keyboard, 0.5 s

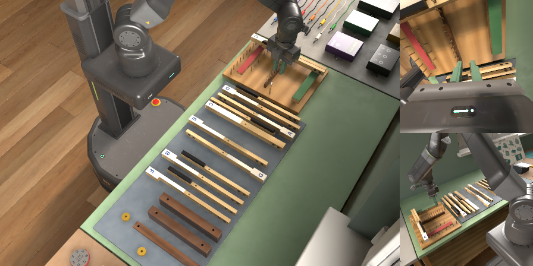R 273 1145 1049, -2 100 -1, 69 0 -73, 19. Base. Camera 1258, -1 83 56, 100 1 0

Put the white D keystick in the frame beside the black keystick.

> a10 f1 s49 e37 l1
